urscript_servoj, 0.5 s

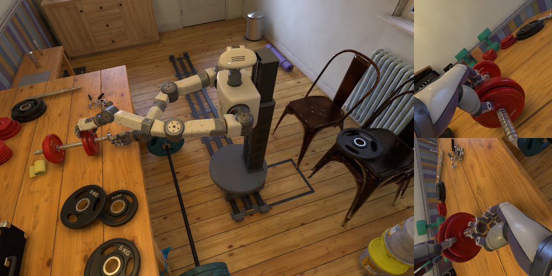R joints 89 -10 -97 53 27 -85 -136, 767 48 850, 100 4 2, 4 -70 -71, 39, tips 15 25 124, 21 76 125, 4 83 124, -12 76 122, -28 78 109. L joints 93 0 -67 28 48 -44 26, 874 47 919, 43 -8 -90, -89 12 -44, 39, tips 15 -15 124, 21 -71 125, 4 -68 125, -13 -66 122, -28 -67 109. Torso joints 453. Base. Camera 375 1038 1806, -10 -66 -74, -98 20 -6
servoj([1.5495, -0.1685, -1.6920, 0.9193, 0.4749, -1.4873, -2.3779]) # right
rq_move(151) # right
set_thumb([0.015, 0.025, 0.124]) # right
set_index([0.021, 0.076, 0.125]) # right
set_middle([0.004, 0.083, 0.124]) # right
set_ring([-0.012, 0.076, 0.122]) # right
set_little([-0.028, 0.078, 0.109]) # right
servoj([1.6272, 0.0060, -1.1614, 0.4848, 0.8448, -0.7677, 0.4475]) # left
rq_move(152) # left
set_thumb([0.015, -0.015, 0.124]) # left
set_index([0.021, -0.071, 0.125]) # left
set_middle([0.004, -0.068, 0.125]) # left
set_ring([-0.013, -0.066, 0.122]) # left
set_little([-0.028, -0.067, 0.109]) # left
set_torso([0.453])
set_base([0.000, 0.000, 0.0000])

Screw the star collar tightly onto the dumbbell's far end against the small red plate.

servoj([1.5494, -0.1754, -1.6906, 0.8975, 0.4778, -1.4761, -2.3864]) # right
rq_move(190) # right
set_thumb([0.016, 0.056, 0.113]) # right
set_index([0.018, 0.064, 0.123]) # right
set_middle([0.006, 0.063, 0.119]) # right
servoj([1.6246, 0.0140, -1.1668, 0.5029, 0.8310, -0.7612, 0.4637]) # left
rq_move(191) # left
set_thumb([0.016, -0.055, 0.112]) # left
set_index([0.021, -0.052, 0.119]) # left
set_middle([0.005, -0.054, 0.119]) # left
set_ring([-0.012, -0.060, 0.120]) # left
set_base([0.000, 0.000, 0.0004])
